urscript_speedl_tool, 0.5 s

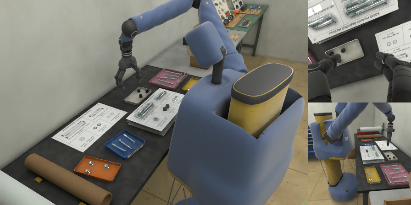R -167 734 1331, 0 100 0, -81 0 -59, 99, tips 0 -66 177, 15 56 178, -15 56 178. Base. Camera 881, -1 55 83, 100 2 0

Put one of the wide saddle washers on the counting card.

speedl(in_tool([-0.016, -0.239, 0.033, 0.01, 0.00, 0.15]), a=5)
rq_move(150)
set_thumb([0.000, 0.026, 0.000])
set_index([0.000, -0.036, 0.000])
set_middle([0.000, -0.036, 0.000])
set_base([0.000, 0.000, 0.000])
